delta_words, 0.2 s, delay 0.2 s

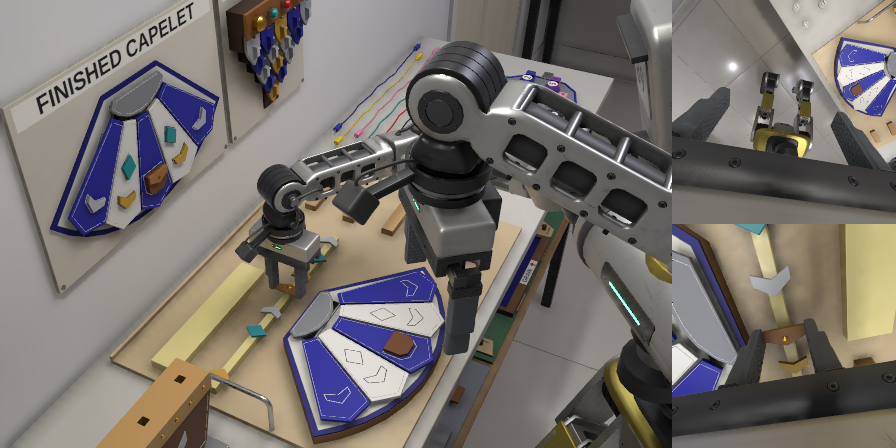R -89 933 984, 0 100 0, -88 0 47, 43. L 88 501 518, 0 100 0, -21 0 98, 110. Base. Camera 1800, 0 63 78, 100 0 0

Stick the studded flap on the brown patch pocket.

R right 53 up 29 near 39 cw 27 close 10 L right 0
